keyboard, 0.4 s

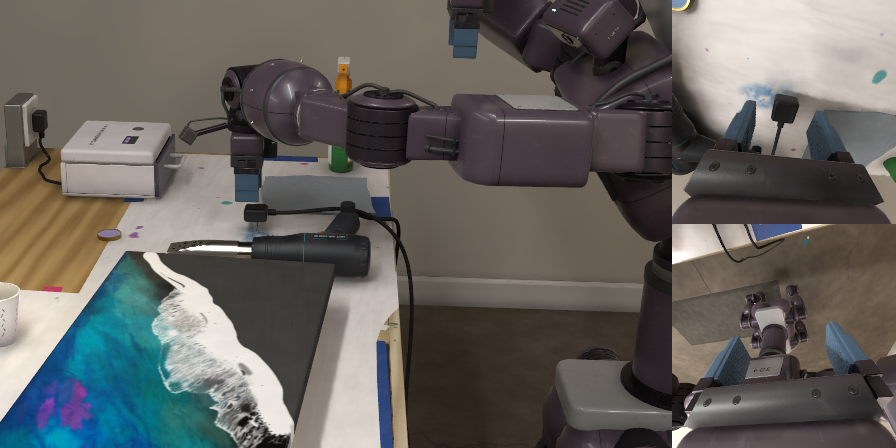R 227 394 1904, 0 100 0, 2 0 100, 94. L -131 622 1786, 0 100 0, 0 0 100, 64. Camera 1559, 1 36 93, 100 -3 0

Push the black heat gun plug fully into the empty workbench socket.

L> a2 f2 w3
